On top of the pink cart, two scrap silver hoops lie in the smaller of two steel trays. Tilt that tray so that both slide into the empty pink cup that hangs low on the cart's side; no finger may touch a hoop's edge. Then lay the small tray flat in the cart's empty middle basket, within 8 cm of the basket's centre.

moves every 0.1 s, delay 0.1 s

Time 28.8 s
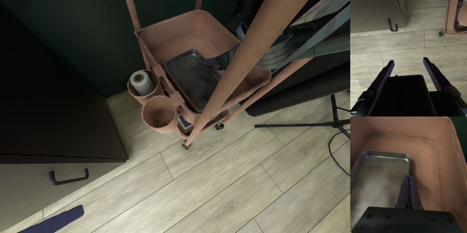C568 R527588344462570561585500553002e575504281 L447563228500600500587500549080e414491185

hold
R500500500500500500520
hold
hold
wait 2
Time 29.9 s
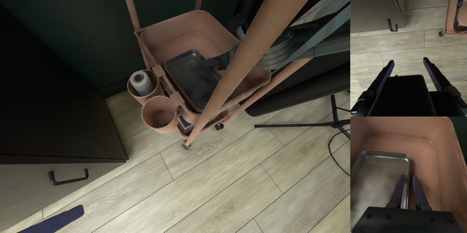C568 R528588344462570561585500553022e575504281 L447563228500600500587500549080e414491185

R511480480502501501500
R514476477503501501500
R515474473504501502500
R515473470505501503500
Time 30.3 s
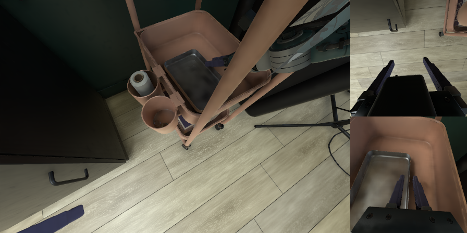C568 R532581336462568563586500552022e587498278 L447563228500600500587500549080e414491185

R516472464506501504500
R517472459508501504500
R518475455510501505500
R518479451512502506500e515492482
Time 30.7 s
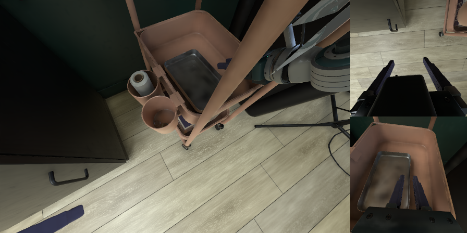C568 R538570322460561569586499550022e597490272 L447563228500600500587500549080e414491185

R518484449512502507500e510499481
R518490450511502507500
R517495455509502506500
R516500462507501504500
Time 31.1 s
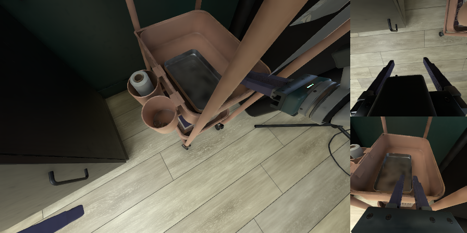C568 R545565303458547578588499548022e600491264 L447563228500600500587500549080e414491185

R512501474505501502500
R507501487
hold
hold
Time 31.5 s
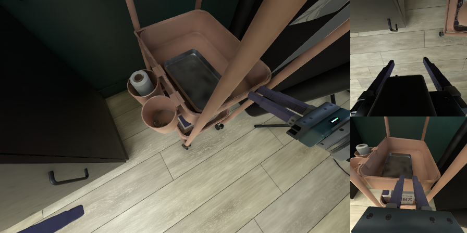C568 R549565295458541581588499547022e600493260 L447563228500600500587500549080e414491185

hold
hold
hold
hold
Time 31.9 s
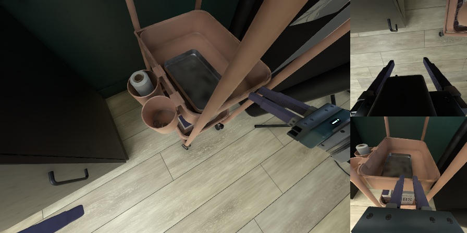C568 R549565295458541581588499547022e600493260 L447563228500600500587500549080e414491185

hold
hold
hold
hold
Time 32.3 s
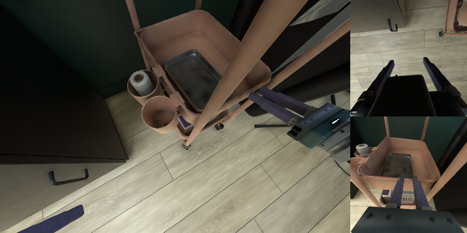C568 R549565295458541581588499547022e600493260 L447563228500600500587500549080e414491185

done
